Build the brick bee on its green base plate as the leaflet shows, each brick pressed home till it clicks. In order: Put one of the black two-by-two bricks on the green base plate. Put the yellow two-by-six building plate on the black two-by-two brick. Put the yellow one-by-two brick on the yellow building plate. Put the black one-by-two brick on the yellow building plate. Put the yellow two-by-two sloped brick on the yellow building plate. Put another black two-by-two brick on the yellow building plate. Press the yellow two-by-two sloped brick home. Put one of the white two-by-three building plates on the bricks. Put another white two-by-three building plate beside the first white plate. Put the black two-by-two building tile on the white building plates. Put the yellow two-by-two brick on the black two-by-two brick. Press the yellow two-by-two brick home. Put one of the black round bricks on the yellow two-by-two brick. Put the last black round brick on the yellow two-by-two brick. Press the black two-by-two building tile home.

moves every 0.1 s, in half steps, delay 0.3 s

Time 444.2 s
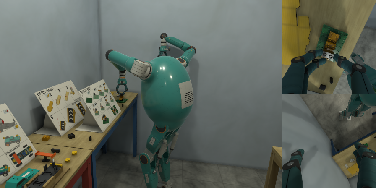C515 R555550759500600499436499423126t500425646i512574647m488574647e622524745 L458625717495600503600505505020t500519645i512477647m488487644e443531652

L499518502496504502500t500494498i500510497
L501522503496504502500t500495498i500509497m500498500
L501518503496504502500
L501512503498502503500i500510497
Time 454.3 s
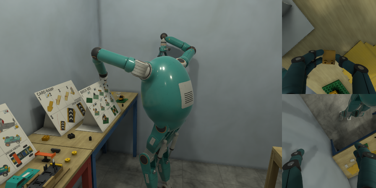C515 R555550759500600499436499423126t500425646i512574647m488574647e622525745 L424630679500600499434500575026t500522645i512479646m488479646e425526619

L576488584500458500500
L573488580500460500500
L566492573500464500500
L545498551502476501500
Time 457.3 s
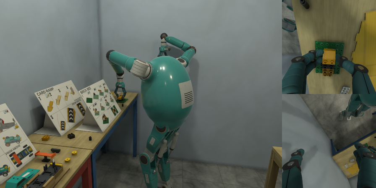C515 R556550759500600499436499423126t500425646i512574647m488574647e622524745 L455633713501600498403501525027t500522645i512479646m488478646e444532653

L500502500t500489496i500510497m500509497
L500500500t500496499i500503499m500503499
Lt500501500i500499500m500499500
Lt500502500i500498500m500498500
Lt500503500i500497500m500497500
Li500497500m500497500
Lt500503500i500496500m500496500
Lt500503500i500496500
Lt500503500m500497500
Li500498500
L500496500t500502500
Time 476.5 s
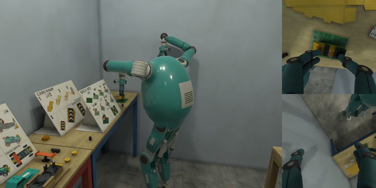C515 R556550759500600499436499423126t500425646i512574647m488574647e622524745 L459627721501600503509497600045t500532645i512471645m488469646e438552649

L497534498
L497536498t500499501i500495504
L497536498
R497502505 L498502503500500500500t500500501i500494504m500499500
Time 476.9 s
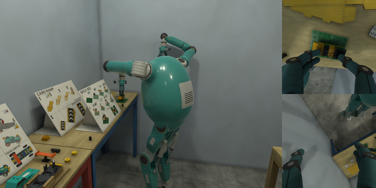C515 R556550758500600499436499423126t500425646i512574647m488574647e622524745 L459628721501600504509495599046t500533645i512471644m488469646e438553649

Li500494505
Li500493504
hold
Lt500500499
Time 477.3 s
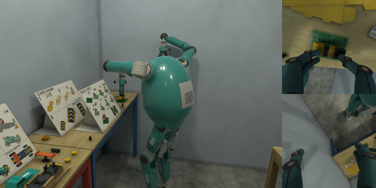C515 R556551758500600499436499423126t500425646i512574647m488574647e622524745 L459627721501600504509496599047t500533646i512470646m488469646e438552649

Li500494500
L498508499
L498506499
L497502501500492500500i500501500
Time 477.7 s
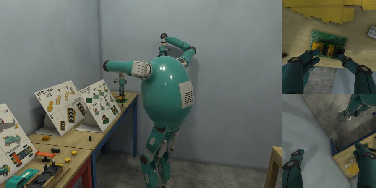C515 R556550759500600499436499423126t500425646i512574647m488574647e622525745 L459627722501600504509496599048t500533646i512468648m488468646e438552649

L499494504500476500500t500494499i500509498m500504499
L500488510499456502500t500486497i500517496m500511498
L503492514498436503500t500500501i500502499m500500501
L503500517497422505500t500502501i500498500m500500501
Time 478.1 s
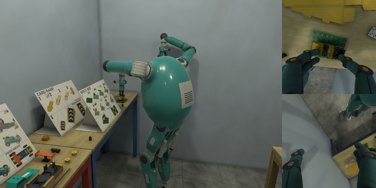C515 R555550759500600499436499423126t500425646i512574647m488574647e622525745 L459627722501600504508496600050t500533645i512464648m488468646e438552649

L502502518495418504500
L501500520495418504500
L500500517493418503500
L500502517494418501500
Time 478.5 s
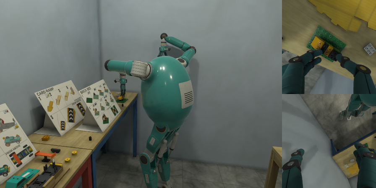C515 R555550759500600499436499423126t500425646i512574647m488574647e622524745 L459626725497600502465497594039t500529645i512473646m488472646e441551653

L500504517494420501500
L501508516494430501500
L502518508497458501500
L500526500
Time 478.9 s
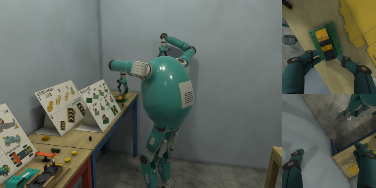C515 R555550759500600499436499423126t500425646i512574647m488574647e622524745 L459626728496600495418500557042t500530645i512471646m488471647e448552659

L498524499
L498518499500500500500
L498512499
L500508500t500495500i500505500m500505500
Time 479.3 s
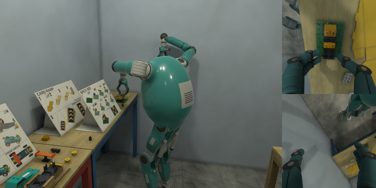C515 R555550759500600499436499423126t500425646i512574647m488574647e622524745 L459629730499600491404501526042t500530645i512471646m488471647e453555662

L500504500t500490500i500510500
Lt500495500i500506500m500505500
Lt500495500i500504500m500505500
Lt500501500i500499500m500505500
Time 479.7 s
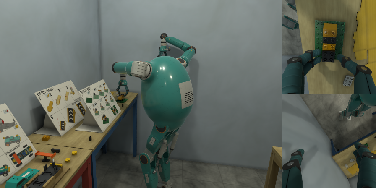C515 R555550759500600499436499423126t500425646i512574647m488574647e622524745 L459632730499600491403501526040t500529645i512472646m488472647e453557662

Lt500498500i500501500m500501500
Lt500487495i500510497m500508497
Lt500476490i500518494m500516494
Lt500475489i500519493m500518493
L500498500
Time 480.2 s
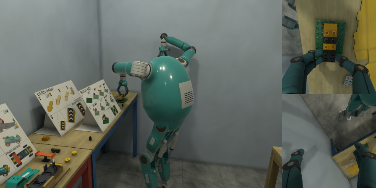C515 R555550759500600499436499423126t500425646i512574647m488574647e622524745 L459632730499600491404501526028t500523645i512477646m488478647e453557662

L500496500503500499500t500478491
L500494500506500499500i500518494m500517494
L498494499508500498500t500479491
L499494497509500497500
L499496497509500497500t500479492
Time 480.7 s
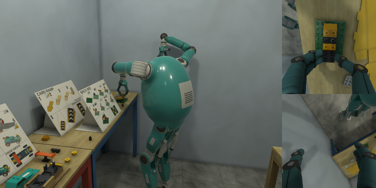C515 R555550759500600499436499423126t500425646i512574647m488574647e622524745 L459631730499600492404501526026t500521645i512478646m488478646e453556662

hold
L502500501
L502500501
Lt500480492i500516495m500516495
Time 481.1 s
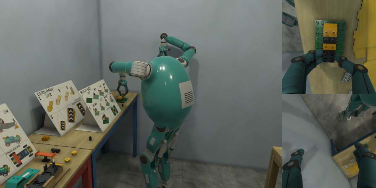C515 R555550759500600499436499423126t500425646i512574647m488574647e622524745 L459630730500600498404501526026t500521645i512478646m488478646e448555658

Lm500515495
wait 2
L502502501
L501506503
L502508504498500499500
L502508504
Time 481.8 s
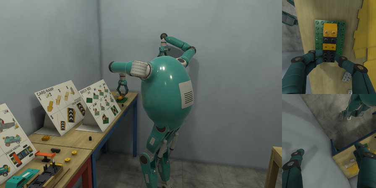C515 R555550759500600499436499423126t500425646i512574647m488574647e622524745 L459630730501600499404501526026t500521645i512478646m488478646e448555658

L502506501503500499500
L498504499506500499500
L497502498508498498500
L498502499509500497500
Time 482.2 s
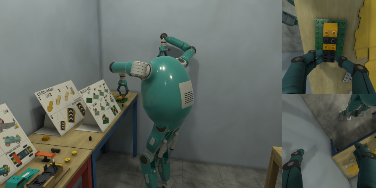C515 R555550759500600499436499423126t500425646i512574647m488574647e622524745 L460631731501600498404502527026t500521645i512478646m488478646e449556659

L499504497507500497500
L500504500506500499500
R500500500 L500504500
hold
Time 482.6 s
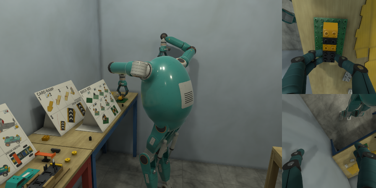C515 R555550759500600499436499423126t500425646i512574647m488574647e622524745 L459632730502600503404501526026t500521645i512478646m488478646e446556656

hold
hold
hold
L500502500t500490497i500508498m500508498
